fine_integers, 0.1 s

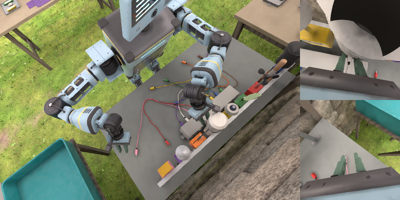R 443 -468 137, 38 -31 -87, -63 -78 0, 26. L 615 -45 191, 50 1 -86, 1 -100 -1, 26. Base. Camera 681 -303 972, -40 14 -90, 61 78 -16
44292,-46812,13740,27172,-9558,7149,2572,61498,-4528,19106,-30247,-76,-8148,2559,0,0,0

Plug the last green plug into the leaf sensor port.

44246,-46823,13772,27171,-9558,7155,2572,58577,-4415,21696,-30403,926,-8202,2559,19,-6,-2
